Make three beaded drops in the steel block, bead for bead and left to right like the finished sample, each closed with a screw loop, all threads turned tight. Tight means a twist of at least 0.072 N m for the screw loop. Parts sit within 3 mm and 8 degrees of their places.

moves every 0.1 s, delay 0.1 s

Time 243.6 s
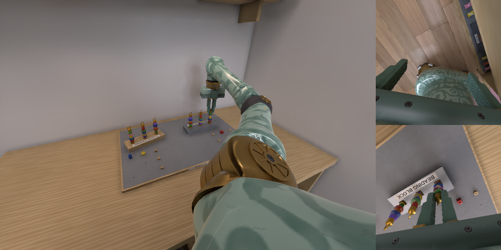C532 R531585420501600500598499478012e554551355 L423680214500600501529499596110e483623174 E426532

R501502500500554501500
R501502500500554501500e499503500
R500502499500555501500
R500502499500555501500
R500502500500551501513
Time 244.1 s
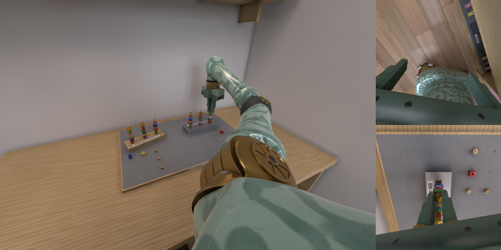C532 R531586420500600500541500409012e555551355 L423680214500600501529499596110e483623174 E426532

R500502500499532500500
R500501500499511500500
hold
hold
hold
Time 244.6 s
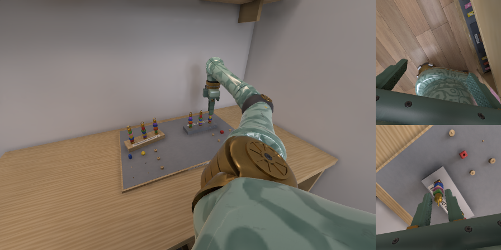C532 R531586420500600500504500400025e555550355 L423680214500600501529499596110e483623173 E426532

R501499500500478500500
R501499499501457500500
R500499499501450500500
R500499500500449499500
R500498500500449499500
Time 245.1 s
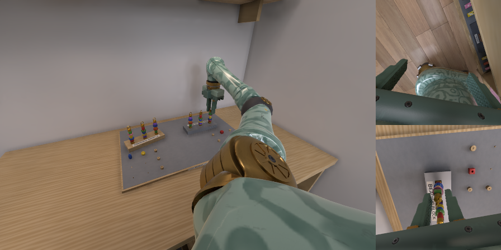C532 R531586420500600500568500427025e554552355 L423680214500600501529499596110e483623173 E426532

R500498500500449500500
R501499500500449500500
R501499500500450499500
R500499499500450499500
R500499499500449500500
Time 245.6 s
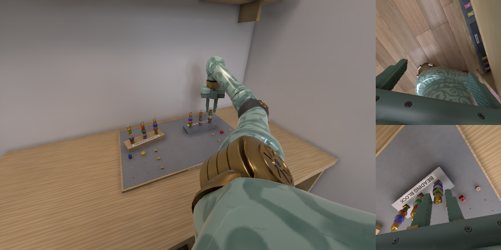C532 R531585420500600500599500515025e552555356 L423680214500600501529499596110e483623173 E426532

R501499500500449500500e499500501
R501499500500450499500
R500499500500450499500e500498500
R499499500500449500500
R500499499500449500500e500499501
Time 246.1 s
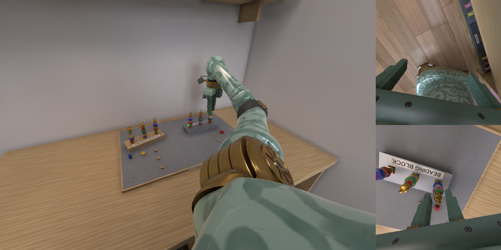C532 R531585420500600500534500594025e552555356 L423680214500600501529499596110e483623173 E426532

R500499499500449500500e502498499
R501498500500449499500
R501498500501449500500e501499500
R500499500501449500500
R500499499500450499500e501498500
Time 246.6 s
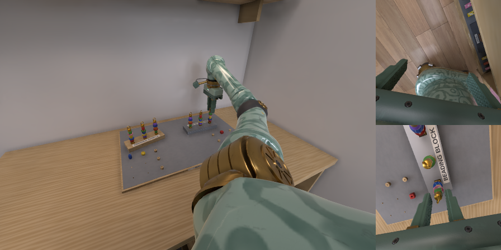C532 R531585420500600500449500586025e552555356 L423680214500600501529499596110e483623173 E426532

R500499500500450499500
R500499500500449500500e500501499
R500499500500449500500
R501500500500450500500e500500500
R500500500500449500500
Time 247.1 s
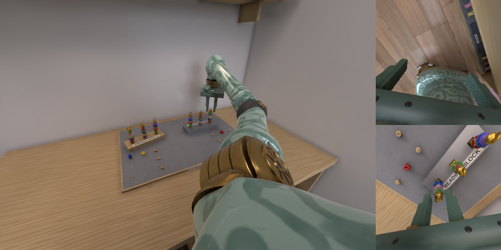C532 R531584420500600500400500497025e552554356 L423680214500600501529499596110e483623173 E426532

R500499499500449500500e501500499
R500499499500450500500
R501499500501449500500e501500500
R500500500501449500500
R500500500500453499500
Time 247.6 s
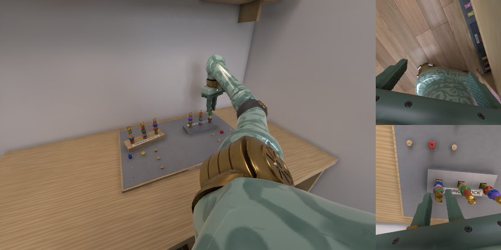C532 R531584420500600500446500416025e552555356 L423680214500600501529499596110e483623173 E426532

R501499500500471500500
R501499500500490500500
hold
hold
R499500499
R499500499500500500475
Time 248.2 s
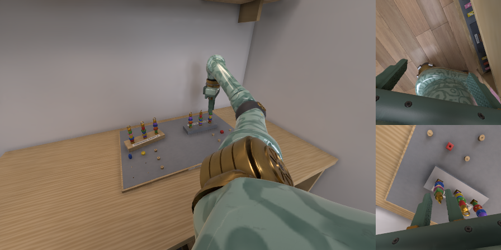C532 R531584420500600500461500408025e551556356 L423680214500600501529499596110e483623173 E426532

hold
hold
hold
R500499500500504500500
R500499500500523500500
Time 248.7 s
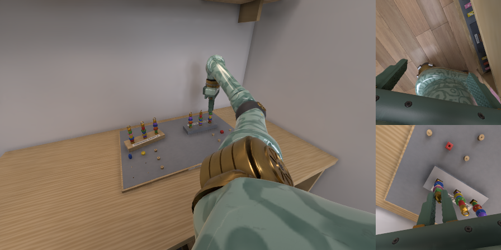C532 R531584420500600500460500408012e551556356 L423680214500600501529499596110e483623173 E426532

R500499500500543501500
R500500500500552501500
R500500499500554500500
R500500499500554500500
R500500500500554500500
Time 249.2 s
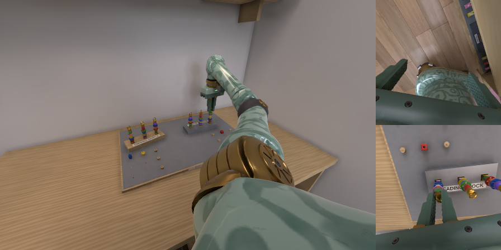C532 R531584420500600500402500480012e553553355 L423680214500600501529499596110e483623173 E426532

R500500500500554501500
R500500499500554501500
R500500499500554501500
R500500500499554501500
R500500500499554500500e498500501 Le500499500
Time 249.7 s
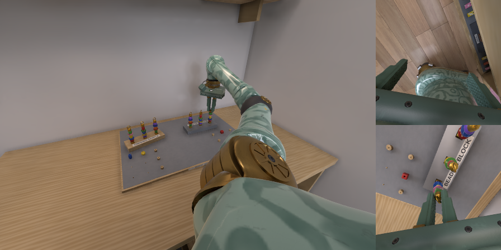C532 R531584420500600500433500574012e554550355 L423680214500600501529499596110e483623174 E426532

R500500500500554500500
R500500500500554500500e499502499
R500500499500554501500
R500500500500554501500e499501500
R500500500500554500500
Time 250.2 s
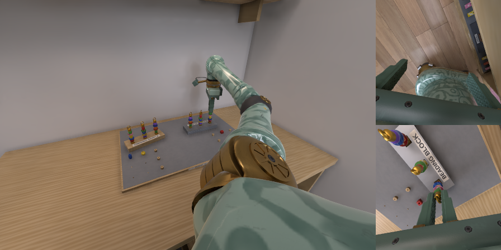C532 R531584420500600500529500596012e554551355 L423680214500600501529499596110e483623174 E426532

R500500499500555500500e499500501
R500500499500554501500
R500500500500554501500e499500500
R500500500499554501500
R500500499499554501500e499500500
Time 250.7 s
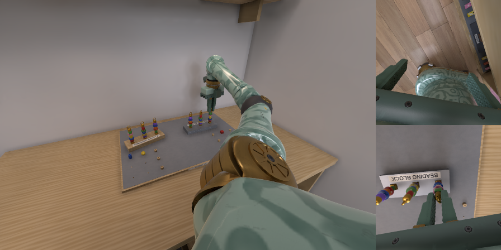C532 R530585420500600500594500533012e554551355 L423680214500600501529499596110e483623174 E426532

R500500499500554501500
R500500500500554500500e499501499
R500500500500554501500
R500500500500554501500e499501499
R500500499500554501500
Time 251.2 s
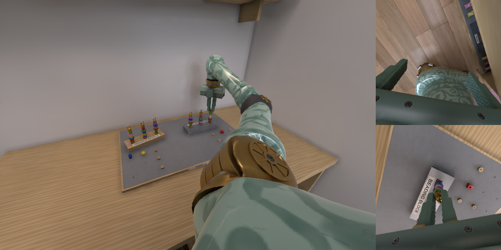C532 R531584420500600500576500435012e554550355 L423679214500600501529499596110e484623174 E426532

R500500500500554500500e500499499
R500500500500550500513
R500500500500531500500
R500500499500511500500
R500499499
